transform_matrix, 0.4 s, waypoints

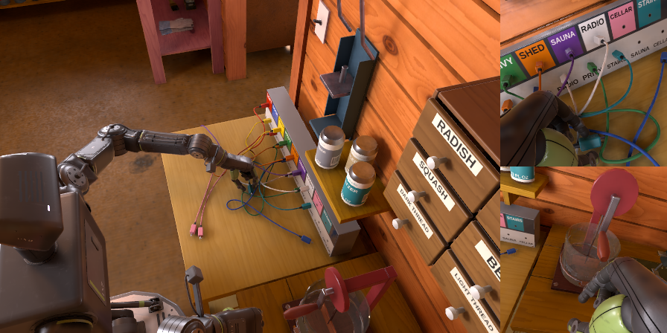R 395 -213 255, 9 36 -93, 97 -24 0, 12, tips 15 28 125, 15 65 125, 6 44 74, -10 41 66, -22 39 59. L 552 269 26, 17 -34 -92, -98 5 -20, 10, tips 15 -29 124, 15 -65 126, 6 -44 75, -10 -40 66, -21 -39 60. Base. Camera 321 -485 1125, 19 59 -78, 96 -29 1
right matrix: 0.219 0.972 0.088 0.395 0.901 -0.236 0.363 -0.213 0.374 0.000 -0.928 0.255; gripper: 0.012; thumb: 0.015 0.028 0.125; index: 0.015 0.065 0.125; middle: 0.006 0.044 0.074; ring: -0.010 0.041 0.066; little: -0.022 0.039 0.059
left matrix: -0.119 -0.977 0.174 0.552 -0.938 0.054 -0.342 0.269 0.325 -0.204 -0.923 0.026; gripper: 0.010; thumb: 0.015 -0.029 0.124; index: 0.015 -0.065 0.126; middle: 0.006 -0.044 0.075; ring: -0.010 -0.040 0.066; little: -0.021 -0.039 0.060
base: 0.000 0.000 0.000

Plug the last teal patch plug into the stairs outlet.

right matrix: 0.221 0.971 0.086 0.395 0.902 -0.237 0.359 -0.214 0.370 -0.001 -0.929 0.255; thumb: 0.015 0.027 0.125; index: 0.014 0.066 0.125; little: -0.021 0.040 0.058
left matrix: -0.118 -0.978 0.169 0.554 -0.940 0.056 -0.336 0.269 0.319 -0.199 -0.926 0.024; gripper: 0.005; thumb: 0.015 -0.034 0.124; index: 0.015 -0.062 0.126; middle: 0.006 -0.044 0.074; ring: -0.010 -0.040 0.065
base: 0.000 0.001 0.000
